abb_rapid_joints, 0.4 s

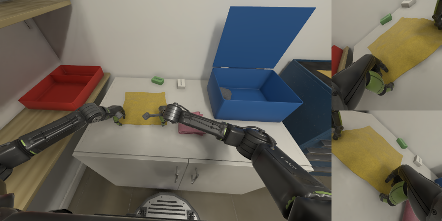R joints 55 14 -76 91 23 -72 65, 515 45 19, 3 8 -100, 98 21 4, 20, tips 15 22 124, 15 71 125, 6 44 74, -10 40 66, -21 39 59. L joints 38 58 -54 105 42 -52 43, 507 270 17, 3 -9 -100, -99 10 -3, 20, tips 15 -23 125, 15 -71 125, 6 -44 75, -10 -40 66, -21 -39 60. Torso joints 395. Base. Head 3 49. Camera 101 6 581, 66 3 -75, 5 -100 0
T_ROB_R: MoveAbsJ [55.2,14.3,-75.9,91.0,23.3,-71.6,64.8], vmax, fine, tool0;
T_ROB_R: g_MoveTo 20.4;
T_ROB_R: Set_thumb [15.1,22.1,124.4];
T_ROB_R: Set_index [15.5,71.3,125.1];
T_ROB_R: Set_middle [6.4,43.7,74.4];
T_ROB_R: Set_ring [-9.7,40.1,66.2];
T_ROB_R: Set_little [-20.9,38.9,59.4];
T_ROB_L: MoveAbsJ [38.1,58.4,-54.4,104.7,41.7,-51.7,43.1], vmax, fine, tool0;
T_ROB_L: g_MoveTo 20.0;
T_ROB_L: Set_thumb [15.2,-22.5,124.5];
T_ROB_L: Set_index [15.4,-71.3,125.5];
T_ROB_L: Set_middle [6.4,-43.6,74.7];
T_ROB_L: Set_ring [-10.0,-39.9,65.8];
T_ROB_L: Set_little [-20.9,-39.1,59.6];
Set_torso [395.3];
Set_base [0.0,0.0,0.0];
Set_head [2.8,48.7];

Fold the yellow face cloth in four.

T_ROB_R: MoveAbsJ [54.8,14.1,-76.1,90.3,22.8,-71.0,64.9], vmax, fine, tool0;
T_ROB_R: Set_thumb [15.0,21.8,124.5];
T_ROB_R: Set_index [15.1,72.0,125.5];
T_ROB_R: Set_middle [6.4,43.7,74.5];
T_ROB_R: Set_ring [-9.8,40.1,66.4];
T_ROB_R: Set_little [-20.7,38.9,59.5];
T_ROB_L: MoveAbsJ [37.8,58.1,-54.5,104.2,41.3,-51.4,43.1], vmax, fine, tool0;
T_ROB_L: Set_thumb [15.2,-22.7,124.5];
T_ROB_L: Set_index [15.3,-70.6,125.7];
T_ROB_L: Set_middle [6.3,-44.4,74.4];
T_ROB_L: Set_ring [-10.0,-40.0,65.6];
T_ROB_L: Set_little [-21.0,-39.7,59.4];
Set_base [0.0,-0.1,0.0];
Set_head [2.7,48.7];
